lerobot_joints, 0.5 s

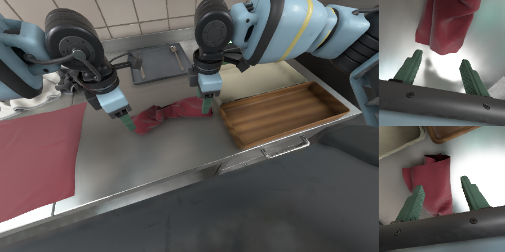R joints 124 39 -89 112 95 -92 -10, 465 -150 66, 0 1 -100, -99 13 0, 61. L joints 133 27 -99 106 -79 84 5, 467 84 69, 0 0 -100, -95 -30 0, 63. Torso joints 381. Base. Head -17 57. Camera 190 -21 390, 52 -16 -84, -29 -96 0
{"right_j1.pos": 123.8, "right_j2.pos": 38.5, "right_j3.pos": -88.7, "right_j4.pos": 111.5, "right_j5.pos": 95.1, "right_j6.pos": -92.2, "right_j7.pos": -9.6, "right_grip.pos": 55, "left_j1.pos": 132.8, "left_j2.pos": 27.0, "left_j3.pos": -98.9, "left_j4.pos": 105.8, "left_j5.pos": -78.8, "left_j6.pos": 84.1, "left_j7.pos": 4.9, "left_grip.pos": 58, "t1.pos": 381.4, "forward.pos": 0.0, "left.pos": 0.0, "turn_left.pos": 0.0, "pan.pos": -17.1, "tilt.pos": 57.3}

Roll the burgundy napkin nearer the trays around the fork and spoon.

{"right_j1.pos": 123.1, "right_j2.pos": 39.5, "right_j3.pos": -89.1, "right_j4.pos": 112.1, "right_j5.pos": 94.4, "right_j6.pos": -91.7, "right_j7.pos": -9.1, "right_grip.pos": 55, "left_j1.pos": 132.2, "left_j2.pos": 25.9, "left_j3.pos": -99.2, "left_j4.pos": 105.7, "left_j5.pos": -79.4, "left_j6.pos": 83.5, "left_j7.pos": 6.3, "left_grip.pos": 64, "t1.pos": 381.4, "forward.pos": 0.1, "left.pos": 0.1, "turn_left.pos": 0.0, "pan.pos": -17.2, "tilt.pos": 57.3}
